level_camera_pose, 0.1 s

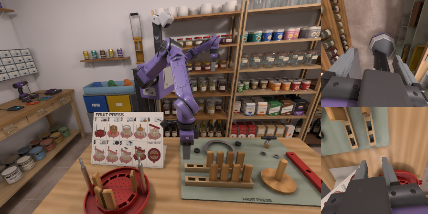R 76 430 497, -1 100 0, -9 0 -100, 36. L 424 244 1288, 0 100 0, -29 0 -96, 94. Base. Camera 625, -3 40 92, 100 7 0
R519608374499600500491500400036 L606561572500600500471500404094 B500500500

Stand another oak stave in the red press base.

R535608373500600500490500401036
